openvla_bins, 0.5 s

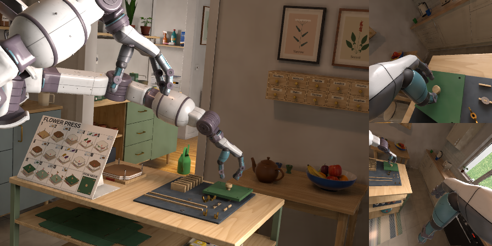R -123 -97 1309, -7 98 18, 94 1 34, 119, tips 21 -14 152, 30 130 154, 6 130 155. L 196 226 2089, -10 98 18, -96 -4 -28, 42, tips 21 -27 153, 34 -89 155, 9 -89 155. Base. Camera 687, 8 -98 -18

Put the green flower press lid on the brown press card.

128 128 128 128 128 128 255 128 128 128 128 128 128 128 128 128 128 133 128 129 128 128 91 128 128 128 128 128 128 128 128 128 128 128 128
